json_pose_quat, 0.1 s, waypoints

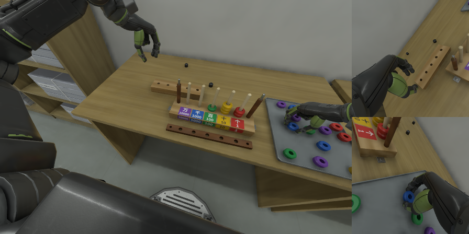R 490 -336 823, 1 1 -100, 76 64 2, 28, tips 15 24 124, 24 65 125, 7 68 125, -9 40 61, -21 40 55. L 516 252 1001, 2 -1 -100, -91 42 -3, 32, tips 15 -23 124, 24 -70 125, 6 -71 126, -10 -40 66, -21 -40 59. Base. Camera 94 21 1224, 60 18 -78, 29 -96 0
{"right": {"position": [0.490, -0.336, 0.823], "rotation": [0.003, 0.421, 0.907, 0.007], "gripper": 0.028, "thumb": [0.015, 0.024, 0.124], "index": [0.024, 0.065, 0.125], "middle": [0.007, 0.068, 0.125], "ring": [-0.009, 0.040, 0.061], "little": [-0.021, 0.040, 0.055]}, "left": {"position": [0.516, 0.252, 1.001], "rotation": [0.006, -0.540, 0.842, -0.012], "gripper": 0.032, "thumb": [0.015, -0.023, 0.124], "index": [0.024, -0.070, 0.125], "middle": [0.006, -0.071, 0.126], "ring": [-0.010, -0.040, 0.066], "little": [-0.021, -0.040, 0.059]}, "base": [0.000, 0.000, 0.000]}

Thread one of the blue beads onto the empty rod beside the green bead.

{"right": {"position": [0.491, -0.329, 0.876], "rotation": [0.005, 0.421, 0.907, 0.008], "gripper": 0.014, "thumb": [0.016, 0.034, 0.123], "index": [0.023, 0.061, 0.124], "middle": [0.006, 0.065, 0.124], "ring": [-0.009, 0.040, 0.058], "little": [-0.021, 0.041, 0.053]}, "left": {"position": [0.516, 0.252, 1.002], "rotation": [0.006, -0.535, 0.845, -0.016], "index": [0.024, -0.071, 0.125]}}
